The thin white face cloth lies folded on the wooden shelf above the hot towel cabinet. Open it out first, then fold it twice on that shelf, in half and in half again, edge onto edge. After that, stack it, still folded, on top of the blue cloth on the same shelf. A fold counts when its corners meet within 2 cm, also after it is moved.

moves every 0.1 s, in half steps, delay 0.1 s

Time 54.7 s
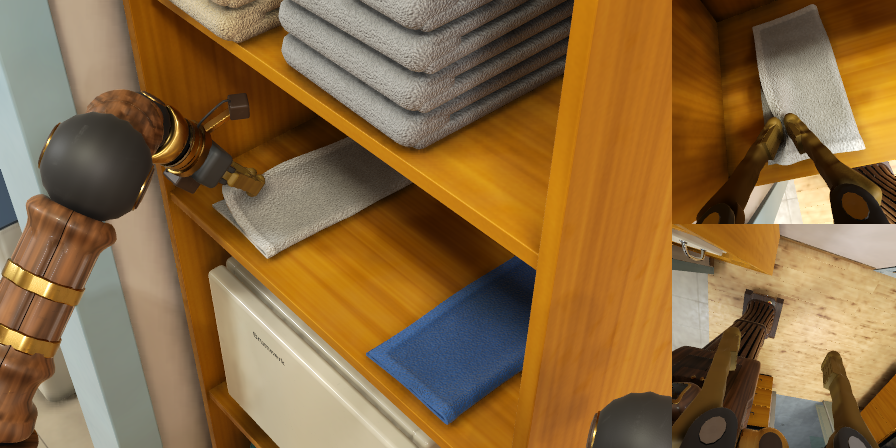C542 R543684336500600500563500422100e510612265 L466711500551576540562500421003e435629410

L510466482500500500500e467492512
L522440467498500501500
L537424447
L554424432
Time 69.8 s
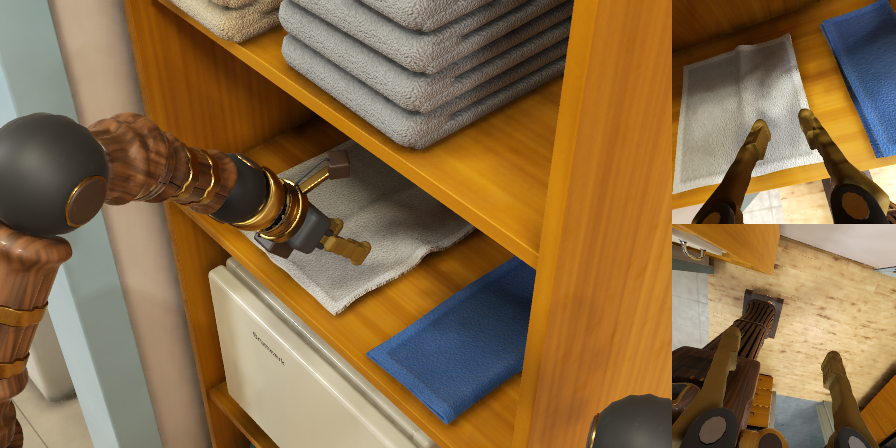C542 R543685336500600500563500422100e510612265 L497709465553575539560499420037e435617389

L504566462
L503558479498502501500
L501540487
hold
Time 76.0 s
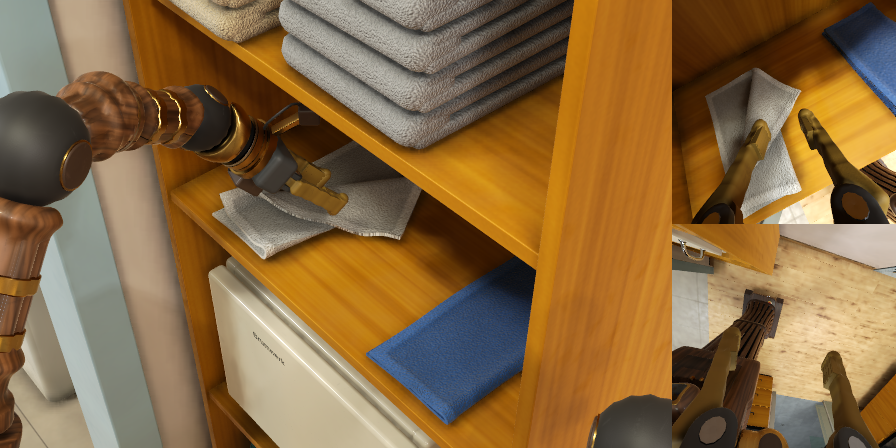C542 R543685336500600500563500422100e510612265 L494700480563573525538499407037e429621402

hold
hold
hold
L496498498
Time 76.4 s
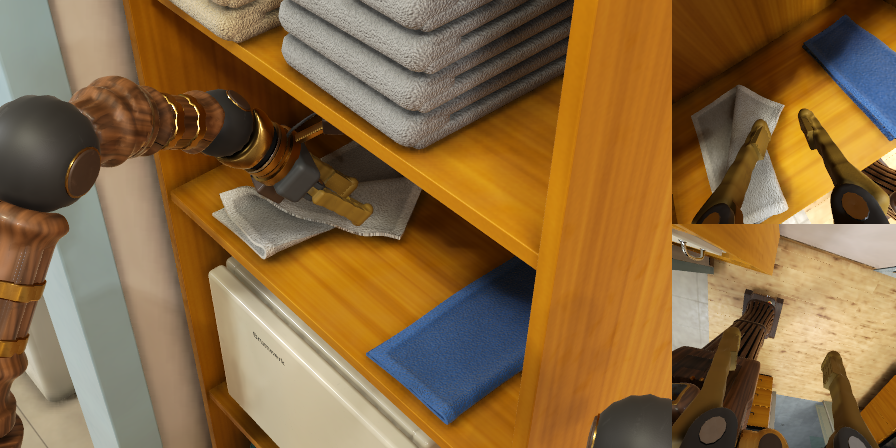C542 R543685336500600500563500422100e510611265 L499699476565573522532499405037e431620400

L499502498500502500500
L505516508501514502500
L513534520499528503500
L518548531499540506500
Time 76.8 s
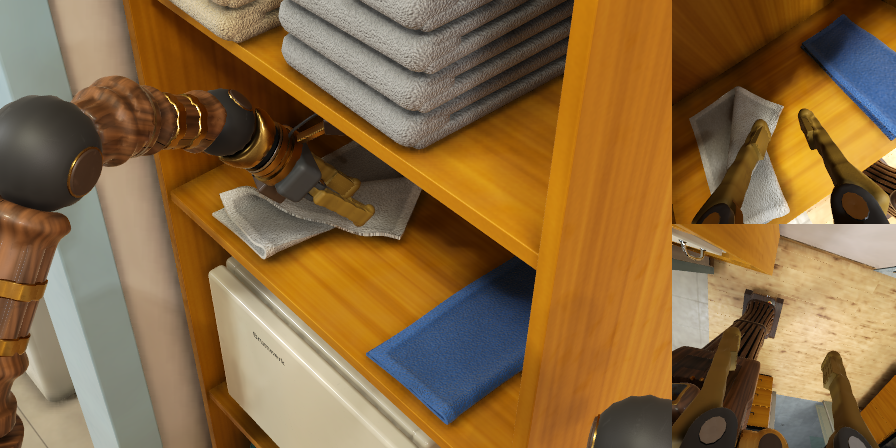C542 R543685336500600500563500422100e510611265 L500700476566573519529499404037e431621401

L518554536499546506500
L517556534499548506500
L516554528500546504500
L511552521499536503500
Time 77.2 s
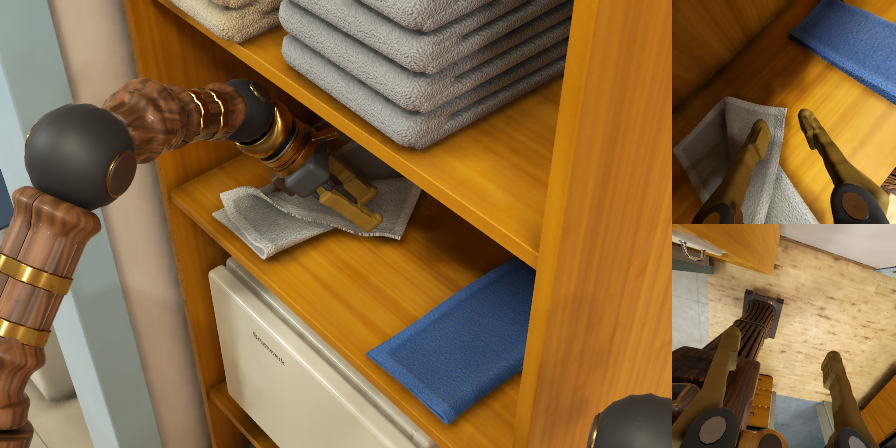C542 R543685336500600500563500422100e510611265 L505710483566575500501499400037e435636417

L510550515501526502500
L510548508
L508542502
L505530497
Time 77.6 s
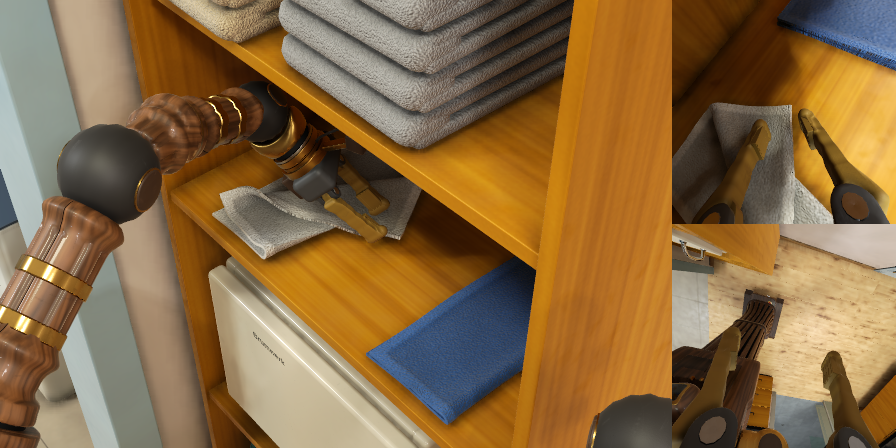C542 R543685336500600500563500422100e510611265 L507718485565576492489499401037e438645423

hold
L495508496500500500500
L495508496
L495508496498500501463
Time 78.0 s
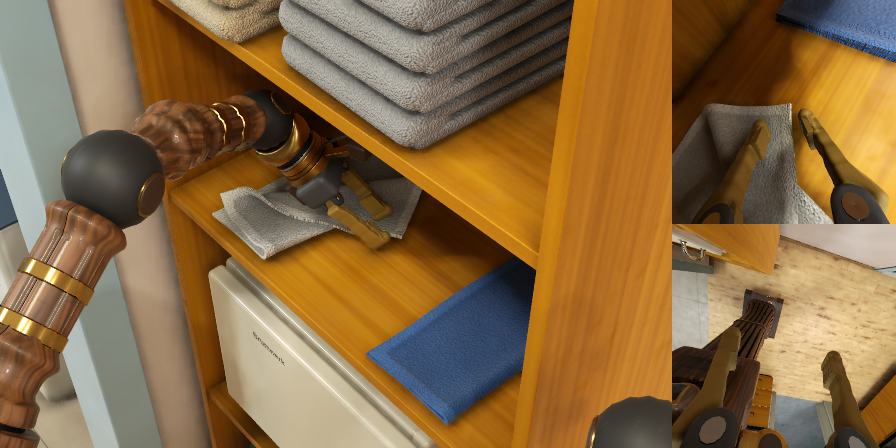C542 R543685336500600500563500422100e510611265 L508719485565576493489500401037e438646423

hold
hold
hold
hold
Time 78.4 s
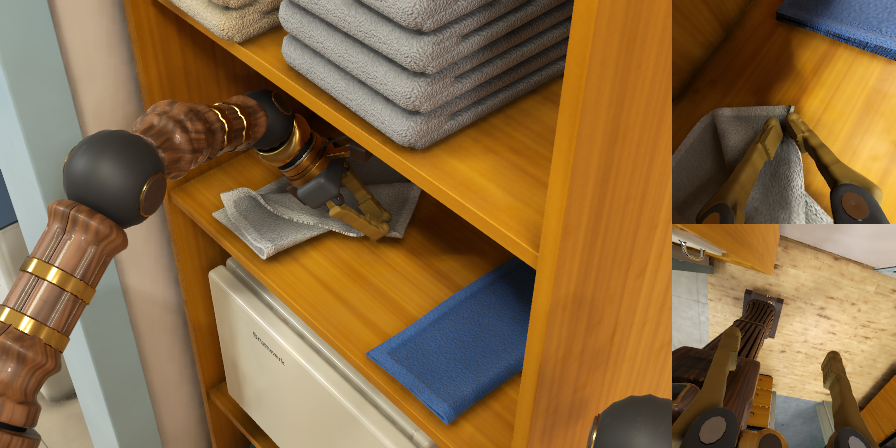C542 R543685336500600500563500422100e510611265 L508719486565576492489500401003e438646423

hold
L494502494
L495490496
L494476499
L497464502
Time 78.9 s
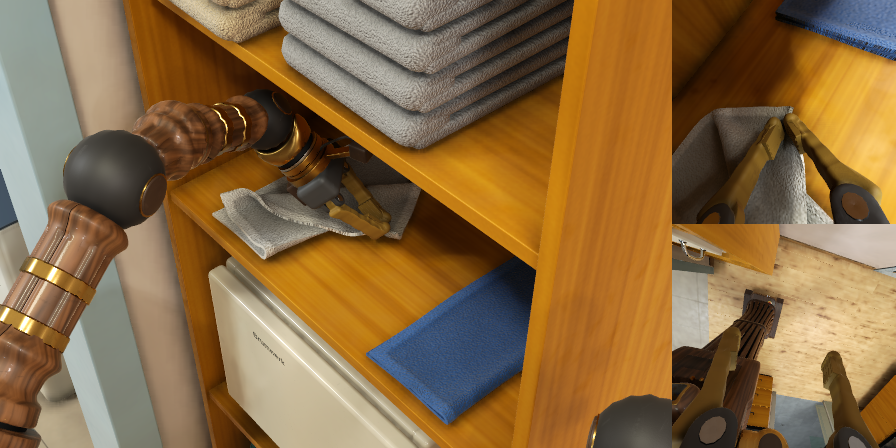C542 R543685336500600500563500422100e510612265 L508719485565576492489499401003e438646423

L495456503
L496466500
hold
L495490496
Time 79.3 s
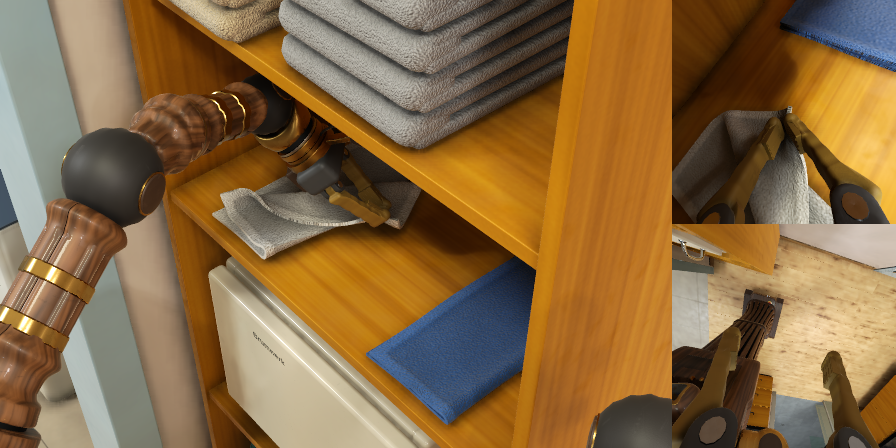C542 R543685336500600500563500422100e510611265 L508714486564576492489499401003e438645423

hold
hold
hold
L484474508501484497500
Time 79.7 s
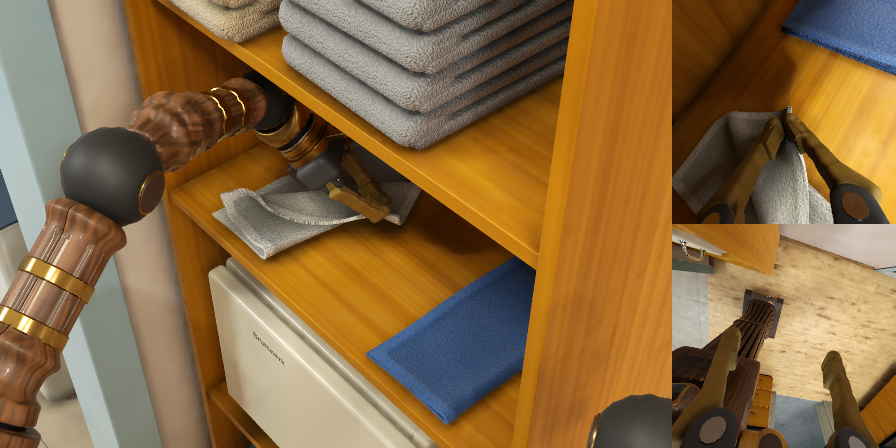C542 R543685336500600500563500422100e510611265 L508713487564576492489499401003e438645423

L476452522500470493500
L473438539501458487500
L473438551502454482500
L477448560503452479500
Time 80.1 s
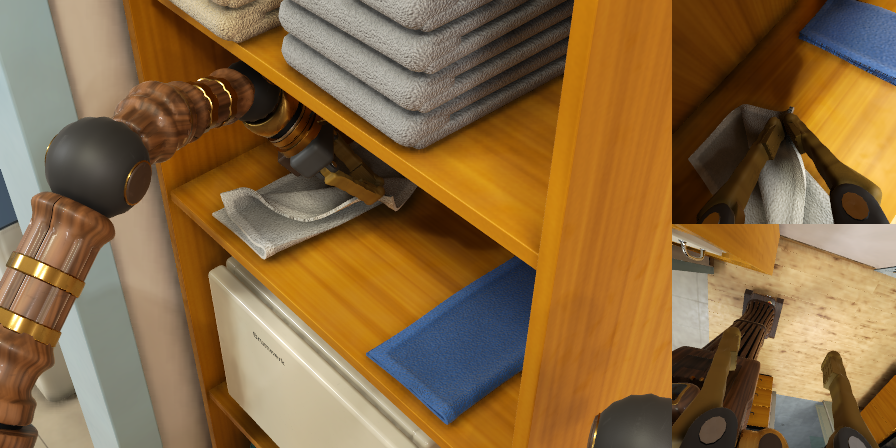C542 R543685336500600500563500422100e510611265 L505706492569573504507499400003e434639421

L480460568504450481500
L482472571503448486500
L481484574503448491500
L482496576503446493500
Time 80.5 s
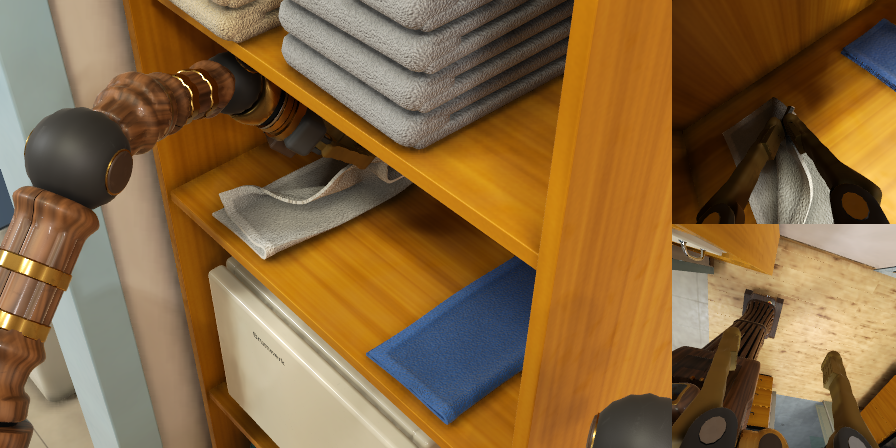C542 R543685336500600500563500422100e510611265 L503701503571566524533499405003e432638420

L484510579502446496500
L484528582502446496500
L487542582504446495500
L487554575507450493500
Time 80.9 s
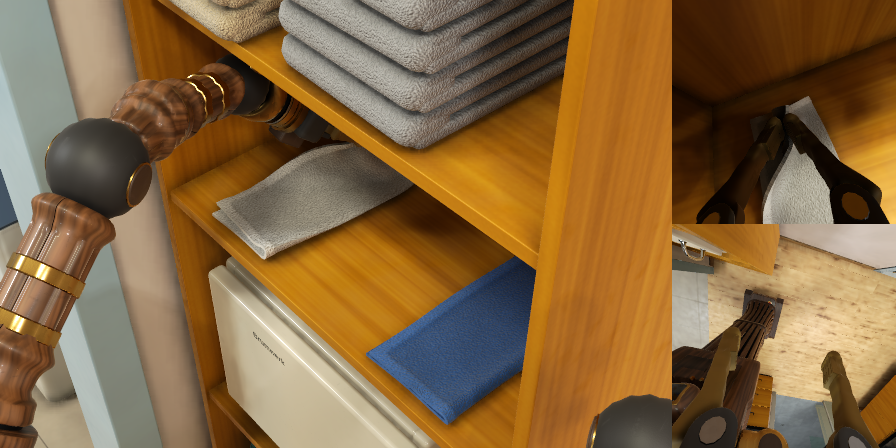C542 R543685336500600500563500422100e510611265 L502704517563565543558499418002e437643422

L489560564509456492500
L489562550511466491500
L490560535512474490500
L487544520
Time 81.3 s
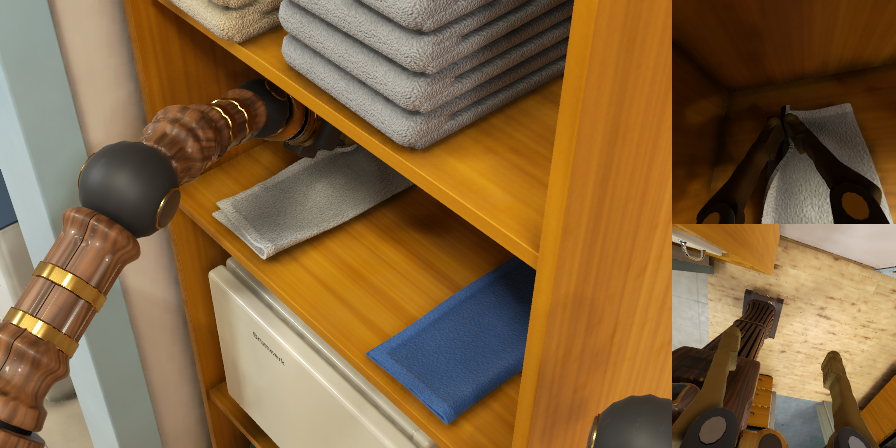C542 R543685336500600500563500422100e510611265 L502713527555560558573499432002e441652426

hold
hold
hold
hold
